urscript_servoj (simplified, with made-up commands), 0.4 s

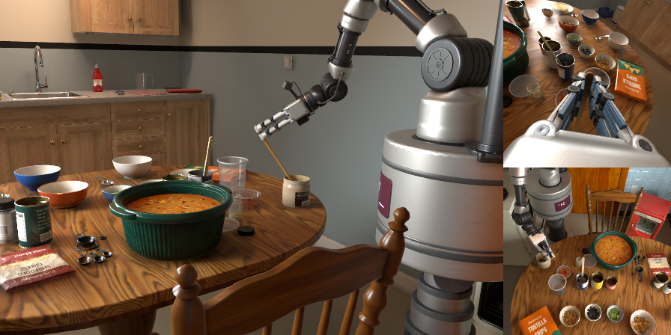R joints 54 48 109 109 45 27, 505 -368 242, 83 -1 -56, -1 -100 0, 15. Torso joints 152. Camera 292 1090 483, 16 -96 -24, -98 -17 2
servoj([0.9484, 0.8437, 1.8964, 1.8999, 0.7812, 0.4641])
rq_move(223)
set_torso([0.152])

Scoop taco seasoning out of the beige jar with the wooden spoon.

servoj([0.9496, 0.8215, 1.9084, 1.9214, 0.7710, 0.4669])
rq_move(255)
